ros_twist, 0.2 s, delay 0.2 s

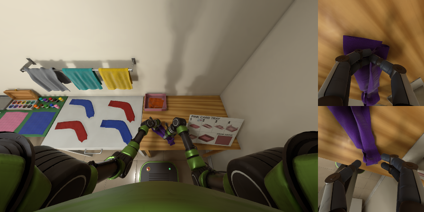R 378 -95 97, 3 -6 -100, 47 -88 7, 46, tips 0 -32 146, 12 31 147, -12 31 147. L 493 11 24, 11 -14 -98, 60 -78 17, 0, tips 0 4 140, 12 -7 143, -12 -8 143. Base. Head 0 57. Camera 103 0 1020, 54 0 -84, 0 -100 0

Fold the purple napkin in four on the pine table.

right_twist: {linear: {x: -0.010, y: -0.016, z: -0.003}, angular: {x: 0.00, y: 0.01, z: 0.04}}
right_gripper: {position: 0.045}
right_thumb: {thumb_x: 0.000, thumb_y: 0.000, thumb_z: 0.000}
right_index: {index_x: 0.000, index_y: 0.000, index_z: 0.000}
right_middle: {middle_x: 0.000, middle_y: 0.000, middle_z: 0.000}
left_twist: {linear: {x: 0.004, y: 0.000, z: 0.021}, angular: {x: 0.00, y: 0.00, z: 0.00}}
left_gripper: {position: 0.000}
left_thumb: {thumb_x: 0.000, thumb_y: 0.000, thumb_z: 0.000}
left_index: {index_x: 0.000, index_y: 0.000, index_z: 0.000}
left_middle: {middle_x: 0.000, middle_y: 0.000, middle_z: 0.000}
cmd_vel: {linear: {x: 0.000, y: 0.000}, angular: {z: 0.00}}
head: {pan: 0.00, tilt: 0.00}
